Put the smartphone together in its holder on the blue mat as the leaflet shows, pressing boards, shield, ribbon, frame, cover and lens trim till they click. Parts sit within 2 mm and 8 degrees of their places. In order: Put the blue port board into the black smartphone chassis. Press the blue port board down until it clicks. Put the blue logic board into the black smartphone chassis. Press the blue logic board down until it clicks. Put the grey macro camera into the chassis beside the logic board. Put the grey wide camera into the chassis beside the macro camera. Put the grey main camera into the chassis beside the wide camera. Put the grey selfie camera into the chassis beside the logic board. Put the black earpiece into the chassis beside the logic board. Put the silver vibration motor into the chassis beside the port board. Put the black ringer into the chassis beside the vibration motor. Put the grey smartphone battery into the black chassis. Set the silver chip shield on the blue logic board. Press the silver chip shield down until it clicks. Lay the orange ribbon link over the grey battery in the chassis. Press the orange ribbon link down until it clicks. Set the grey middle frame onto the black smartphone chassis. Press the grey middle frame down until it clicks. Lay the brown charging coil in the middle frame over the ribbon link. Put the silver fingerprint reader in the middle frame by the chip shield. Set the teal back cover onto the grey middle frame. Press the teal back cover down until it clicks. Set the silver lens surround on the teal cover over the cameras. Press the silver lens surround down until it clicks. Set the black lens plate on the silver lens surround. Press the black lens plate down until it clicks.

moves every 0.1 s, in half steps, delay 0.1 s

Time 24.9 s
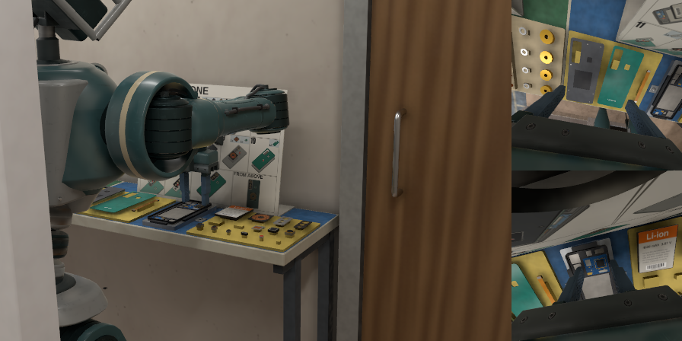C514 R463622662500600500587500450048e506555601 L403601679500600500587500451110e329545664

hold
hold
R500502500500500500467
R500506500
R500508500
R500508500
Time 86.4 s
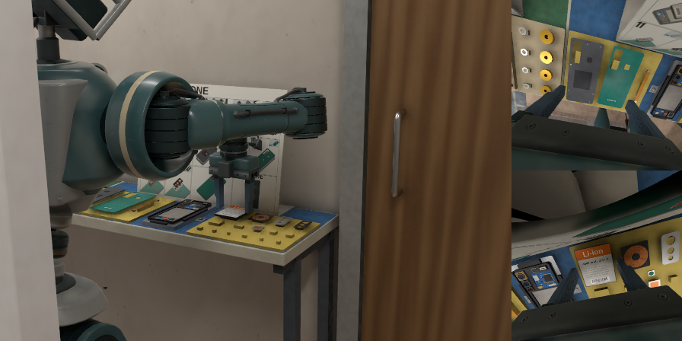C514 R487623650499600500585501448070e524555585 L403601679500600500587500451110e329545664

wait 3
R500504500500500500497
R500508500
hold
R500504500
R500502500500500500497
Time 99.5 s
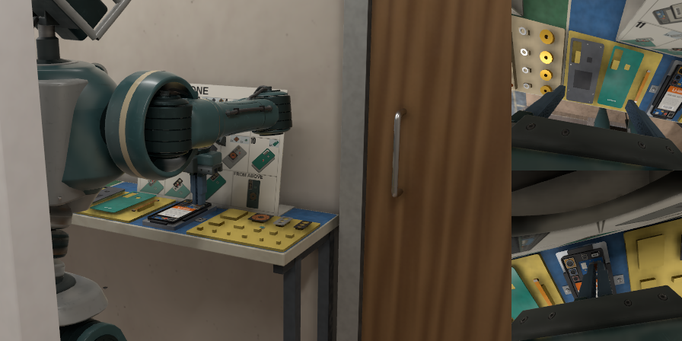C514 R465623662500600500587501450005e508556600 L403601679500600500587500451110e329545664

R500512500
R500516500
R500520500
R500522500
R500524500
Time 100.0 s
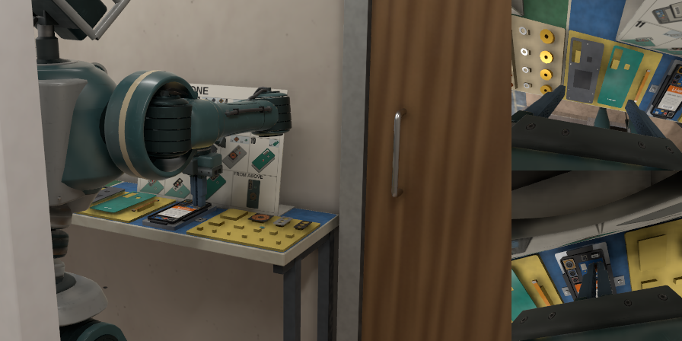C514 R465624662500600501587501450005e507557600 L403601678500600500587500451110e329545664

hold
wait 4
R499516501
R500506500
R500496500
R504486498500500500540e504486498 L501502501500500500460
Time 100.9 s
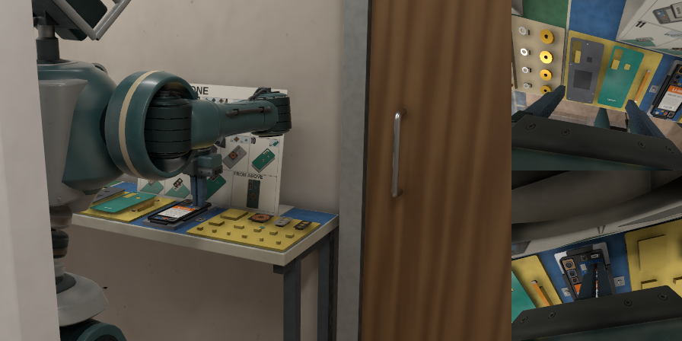C514 R466624662500600500587500450005e507557600 L403601679500600500587500451110e329545664

R522476488500498500540e522480485 L510506495500500500460
R548474473500498500540e542480468 L521516489500500500460
R574484459500496500536e559482453 L540530482500500500460
R591492450500496500500 L557540476500500500460
R598500445500496500500 L571550470499500501460e566514525
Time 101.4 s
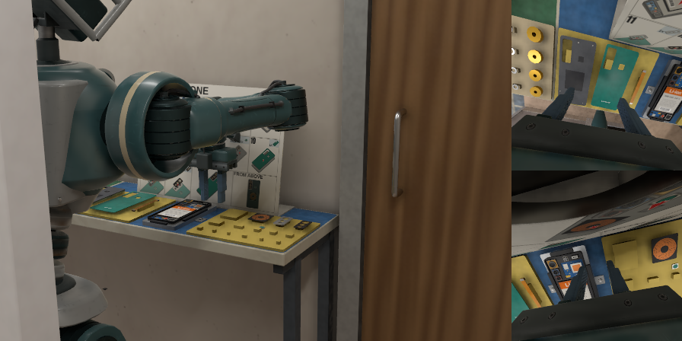C514 R477620656500600500588500452041e515553595 L409606676500600500587500451074e333546665

R598500445500496500500 L576554466500500500460e578514524
R587510452e548506435 L572552465500500500460e570520520
R572518460499498499500e535514446 L562546470499500499465e566518514
R554520470499498499500e524510462 L550534478e553518507
R536516481 L537524485e538510505
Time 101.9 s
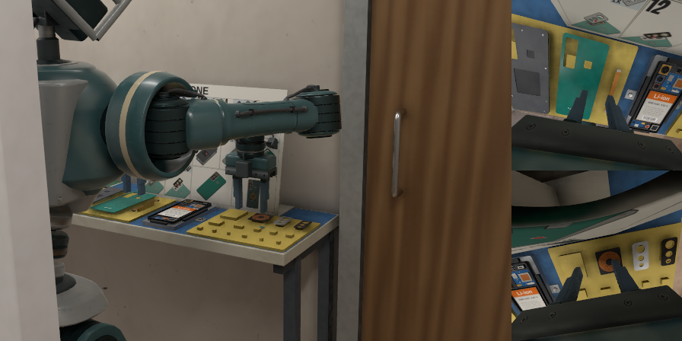C514 R497622644500600500589500454054e529553577 L425617669499600499587500451034e351551671

R521512489e505506491 L526516489e527508503
R511508494 L518510492
L511508494
L506508497
L503506500
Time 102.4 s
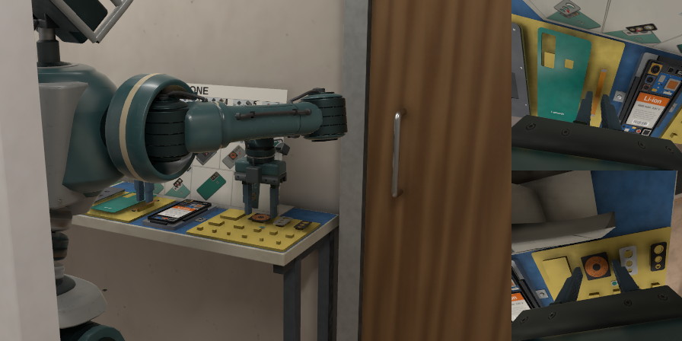C514 R503624641500600500589500455054e532554573 L432622666500600499587500451017e358553671

hold
L500502500
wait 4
L500502500500498500497
L500504500
L500506500500498500500
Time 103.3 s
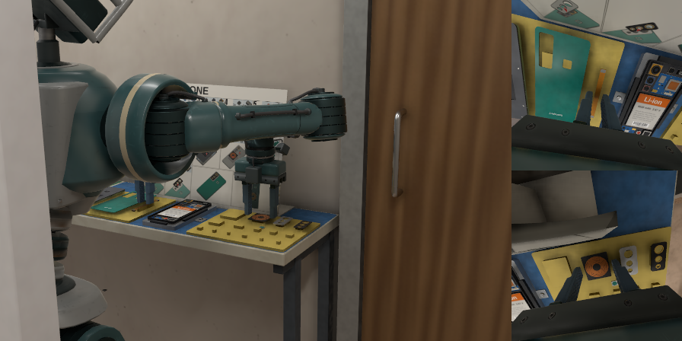C514 R503624641500600500589500455054e531554573 L433622666500600499587500451014e359554671

L500508500
L500508500
L500508500
hold
L500504500
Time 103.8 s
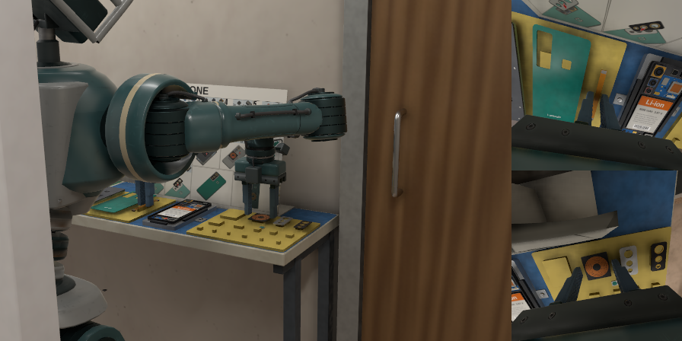C514 R503624641500600500589500455054e531554573 L433624666500600499588500452014e359554671

L500502500500500500497
hold
L500500500500500500497
hold
hold
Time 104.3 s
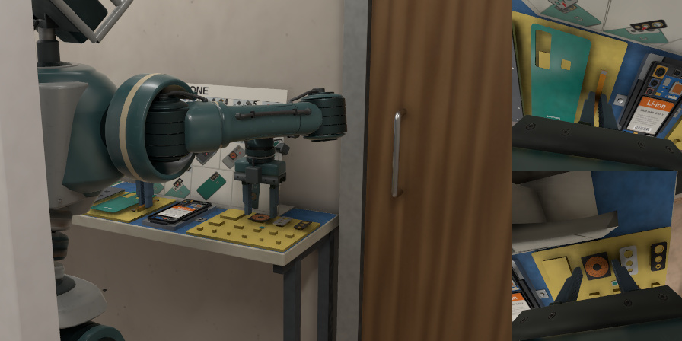C514 R503624641500600500589500455054e531554573 L432625666500600499588500452009e359555671

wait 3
L501492499
L507484495
L525474482
L544470467
L560480454
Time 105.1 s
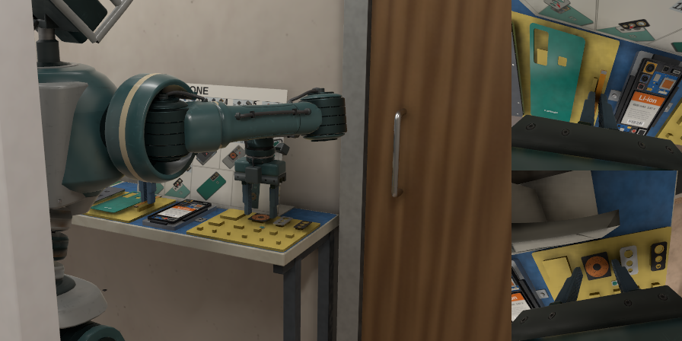C514 R503624641500600500589500455054e531554573 L434622664500600499588500452009e361554671

L566496451503502500500
L557508455
L545510465
L531510477
L522510485
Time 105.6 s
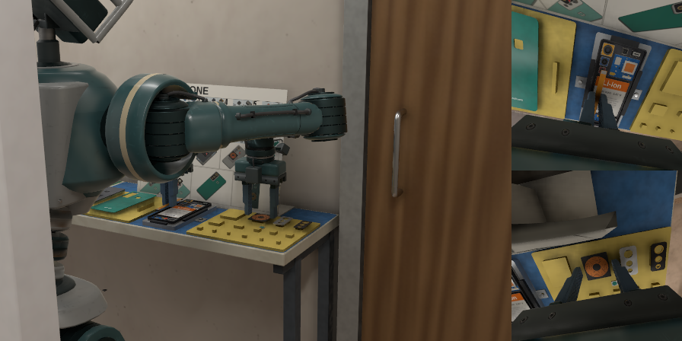C514 R503624641500600500589500455054e531554573 L450621652500600500587501451009e377554670

L512510489
L507508493
L503506497
hold
hold
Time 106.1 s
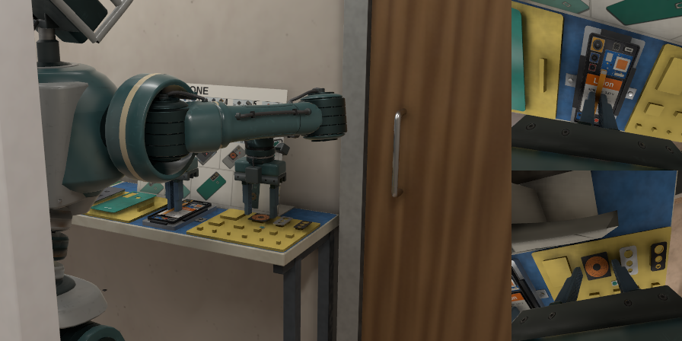C514 R503624641500600500589500455054e531554573 L452623650500600500587500451009e381555670

hold
hold
hold
hold
L500502500
L500504500500500500505
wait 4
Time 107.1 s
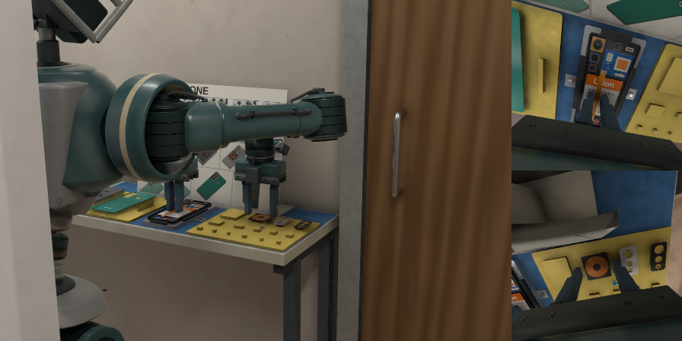C514 R503624641500600500589500455054e531554573 L452623650500600500587500451014e381556669

hold
L500496500
L500492500500500500493
L501492501
hold
L500500500
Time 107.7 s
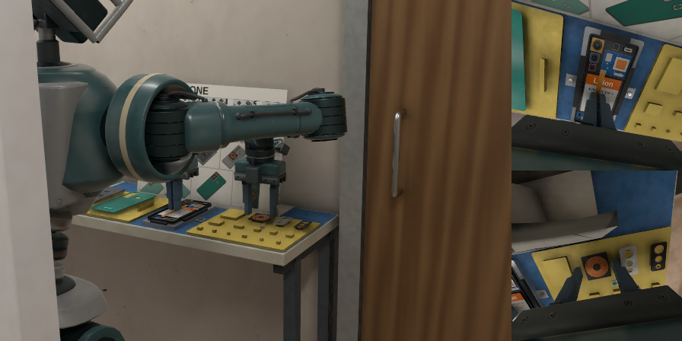C514 R503624641500600500589500455054e531554573 L452622650500600500587500451003e380555670

hold
L499502499
L500504500
L500508500
L500512500
L500514500
L500518500
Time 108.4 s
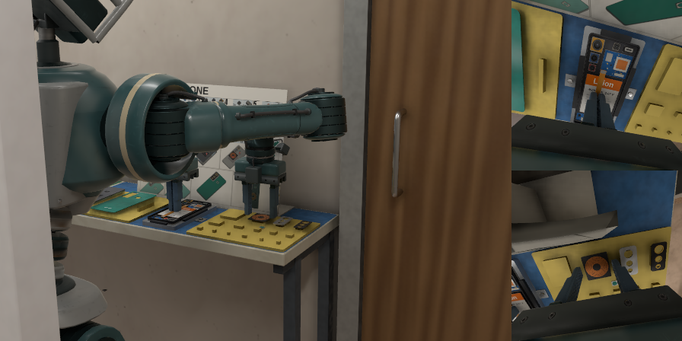C514 R503624641500600500589500455054e531554573 L452623650500600500587500451003e381555669

L500520500
L500522500
hold
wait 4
L500514500
L500508500
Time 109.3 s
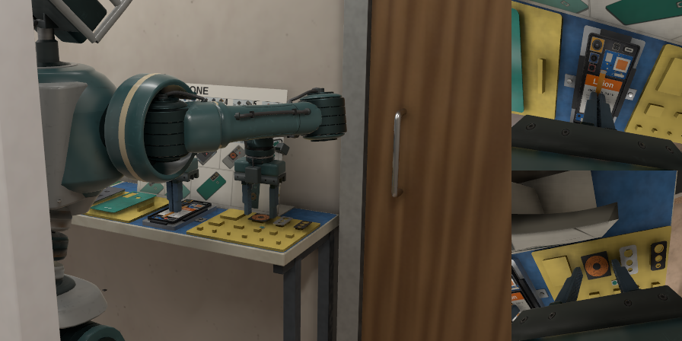C514 R503624641500600500589500455054e531554573 L452623650500600501587500451003e381556669

L500498500
L496488502500500500540
L478478512500500500540
L456476528500500500540
L431484543499498499540
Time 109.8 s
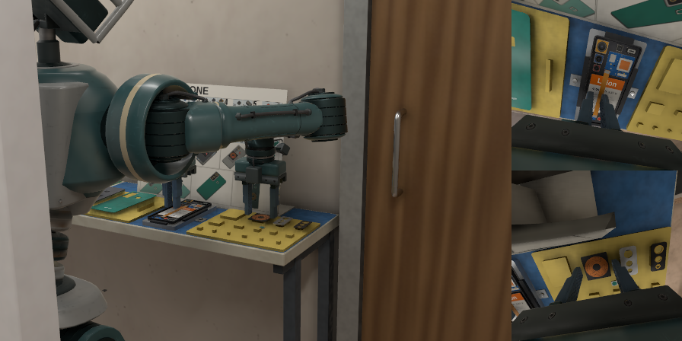C514 R503624641500600500589500454054e531554573 L449620652500600500587501451018e379554670

L418494552499498499540
L411500557500498500540e404492502
L409500556501500501540e406488496
L409500556501498501539
L408502557
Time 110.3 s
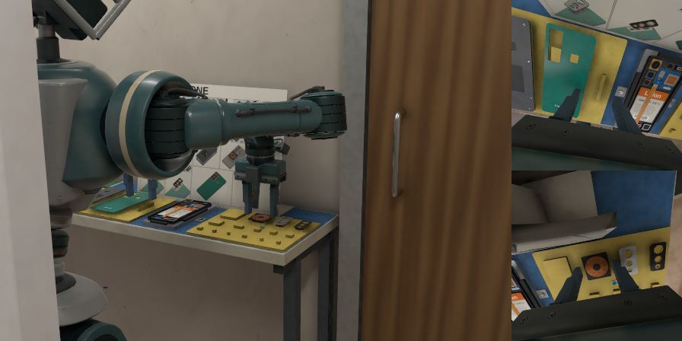C514 R503624641500600500589500454054e531553573 L430619664500600500588500452058e356552671

L410500558499498501500
L411500557
L419500551
L429502543500498500500
L444504533
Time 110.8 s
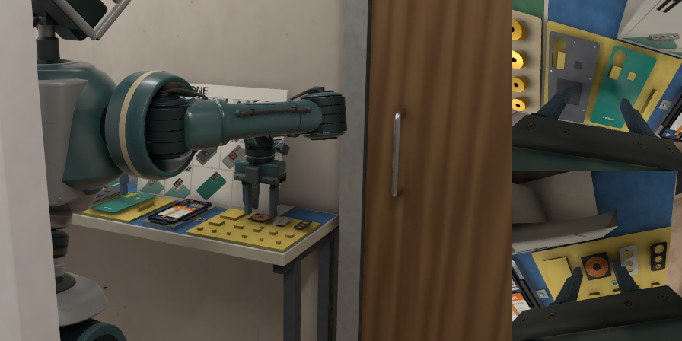C514 R503624641500600500589500455054e531553573 L406619680500600500588500453088e334552666

L457508526
L471510520
L479510514
L488510508
L492508503
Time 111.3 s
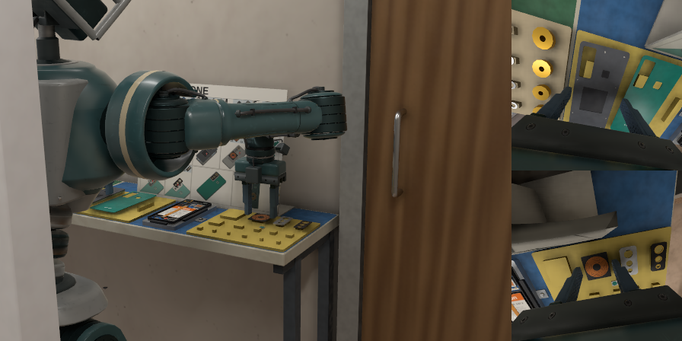C514 R503624641500600500589500455054e531553573 L397621685500600500589499454088e326552662

L496506502
hold
L499502501
hold
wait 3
L501500499500500500497
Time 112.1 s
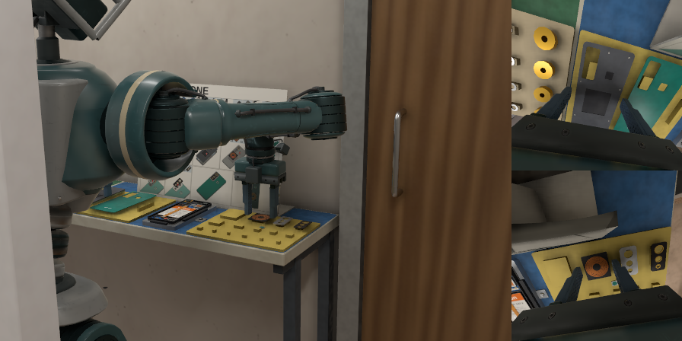C514 R503624641500600500589500455054e531553573 L396622686500600500589500454088e326553662

L501502499
L501506499
L500510500
L500508500
L501504501
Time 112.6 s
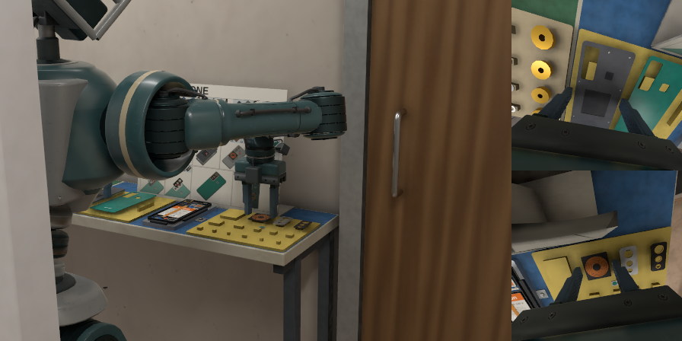C514 R503624641500600500589500455054e531553573 L396623686500600500589500454085e326553662

hold
L500502500500500500497
hold
L500500500500500500497
hold
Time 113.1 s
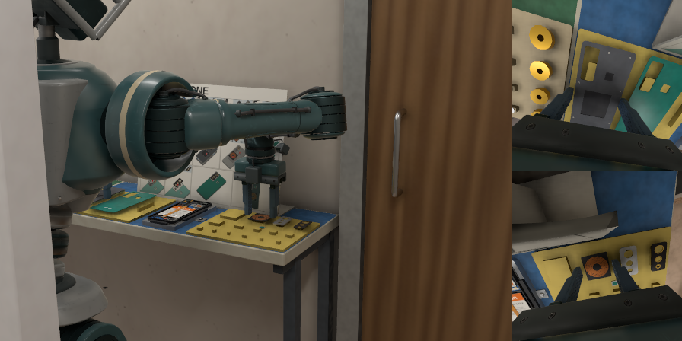C514 R503624641500600500589500455054e531553573 L396624686500600500589500454080e326554662

L500500500500500500497
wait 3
L501492499
L507484495
L525474487e518484510
L547472475
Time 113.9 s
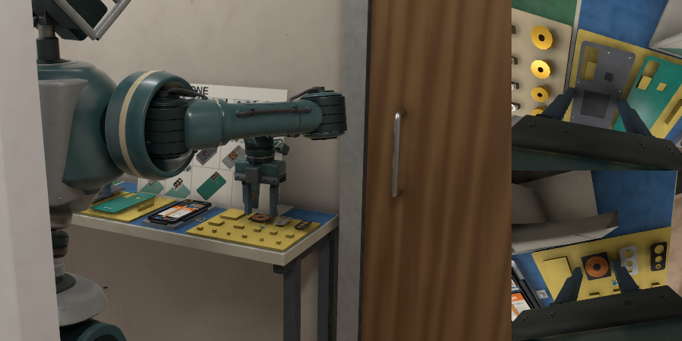C514 R503624641500600500589500455054e531553573 L397622685500600500589500454080e326553662

L570480461
L587492452500502500500
L595500448
L596500447500502500500
L596500447500502500500
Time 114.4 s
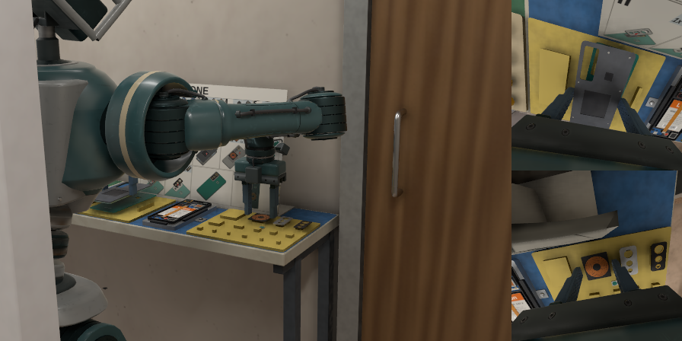C514 R503624641500600500589500455054e531553573 L417619674500600500588500453080e341551668

L596500447
L596500447499502499500e597496509
L595500448e598498502
L587498452501502499500
L574500457
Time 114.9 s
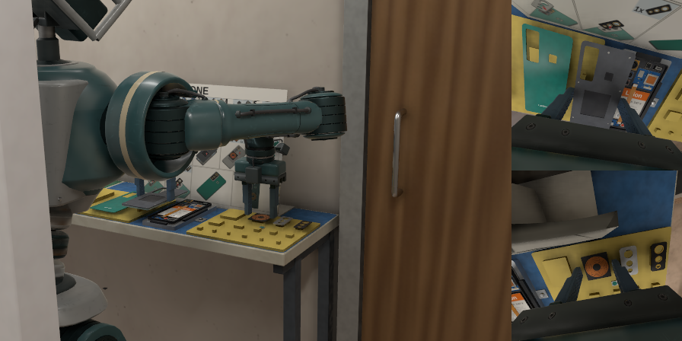C514 R503624641500600500589500455054e531553573 L442619660500600500587500452080e366552671

L559500467
L546500476499502499500
L530502484
L518508489
L511512494
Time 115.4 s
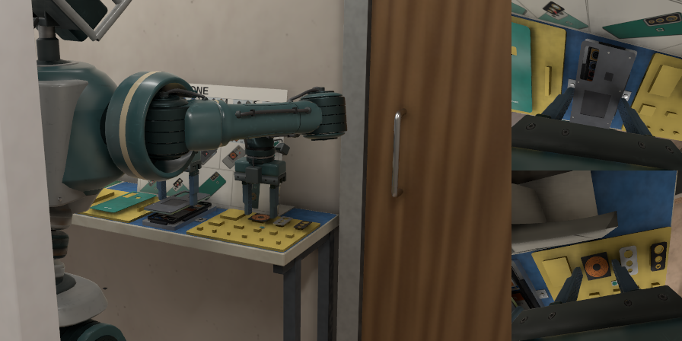C514 R503624641500600500589500455054e531553573 L454619653500600500587500450080e381553669

L506516497
L501514499
L499512501
L499508501
L500506500
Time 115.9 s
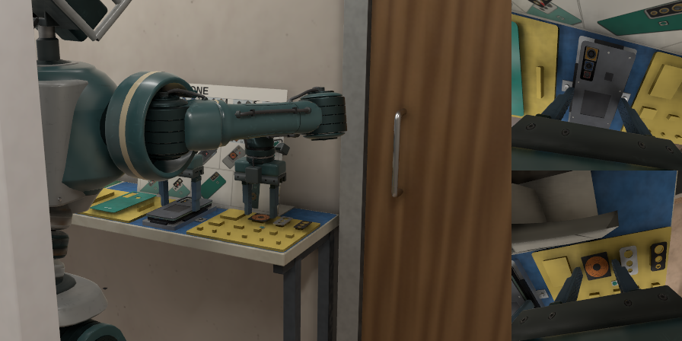C514 R503624641500600500589500455054e531553573 L455622653500600500587500450080e382555669

L500504500
hold
hold
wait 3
L500502500500500500504
hold
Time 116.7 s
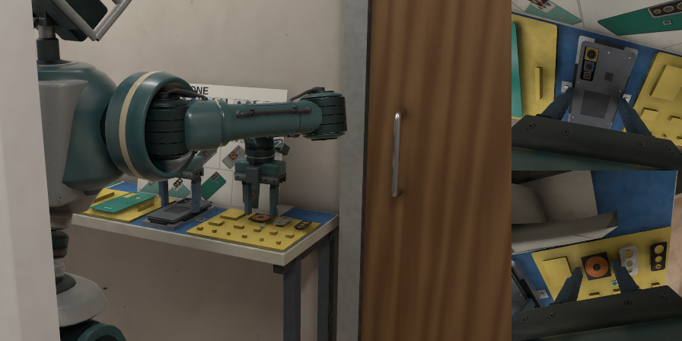C514 R503624641500600500589500455054e531553573 L455623653500600500587500450080e382555669

hold
hold
L500492500
L500488500500500500468
L500490500
L500496500
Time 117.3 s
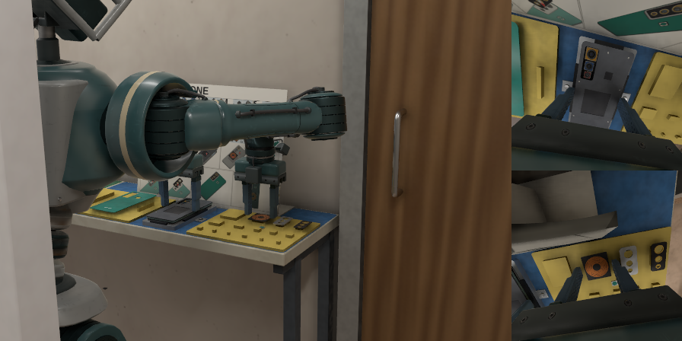C514 R503624641500600500589500455054e531553573 L455622653500600500587500450080e382555669

hold
hold
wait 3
L500502500
hold
L500504500
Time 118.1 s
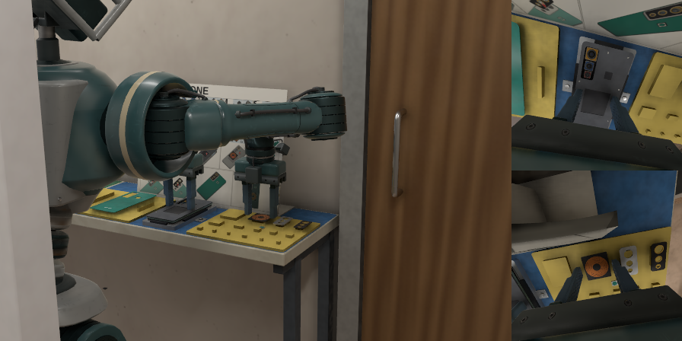C514 R503624641500600500589500455054e531553573 L455621653500600500587500450052e382555669

L500506500
L500512500
L500518500
L500524500
L500528500
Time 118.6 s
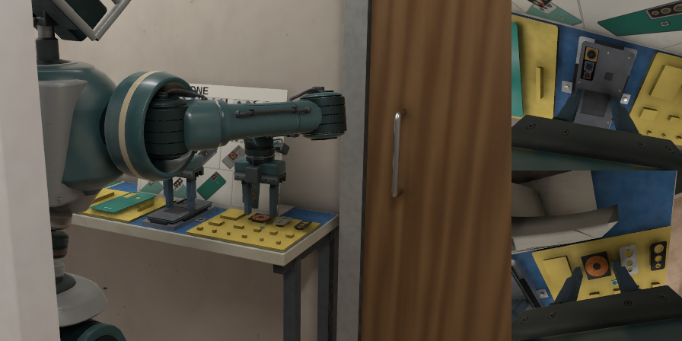C514 R503624641500600500589500455054e531553573 L455622653500600500587500450052e382555669

L499530499
hold
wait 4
R503502503499498501497 L500520500
R503504503 L500510500
R502508504500500500500 L500498500
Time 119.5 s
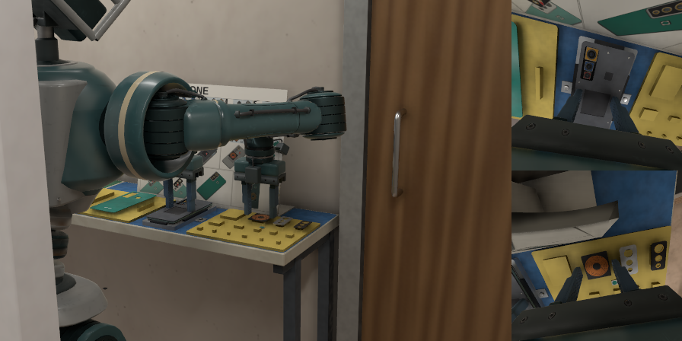C514 R503624641500600500589500455054e531553573 L455623653500600500587500450052e383556669

R500510503 L496488502500500500536
R500508500 L477480514
R499504499500500500497 L450478528
L426486543
R500500500500500500497 L409496553500502500500
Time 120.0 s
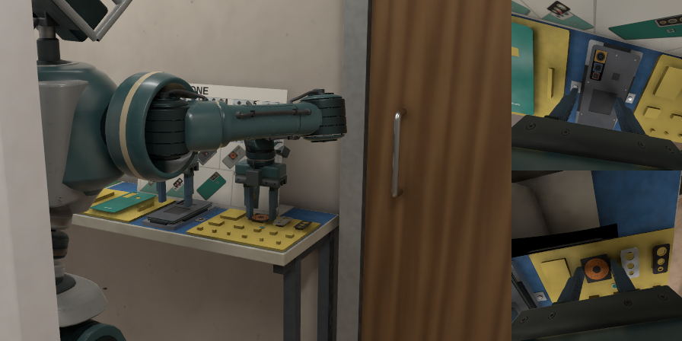C514 R503626642500600500589500455048e531554574 L450619656500600500587500450071e377554670

L402500557
R500500500500500500497 L402502557
L412510550e418494493
L426518541
L445518531
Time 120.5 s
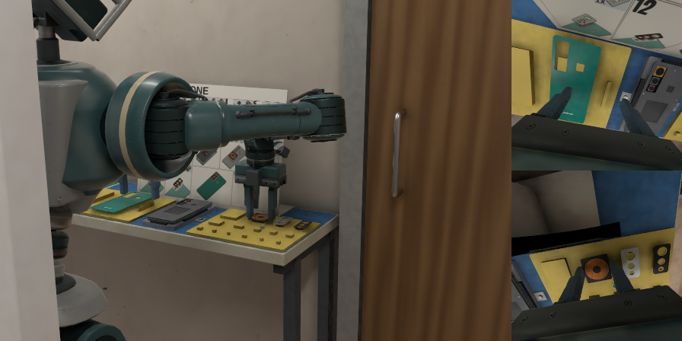C514 R503626642500600500589500455046e531554574 L427620670501600500586500450088e352552671

L461516522
L479512511
L492508506
L497506503
hold
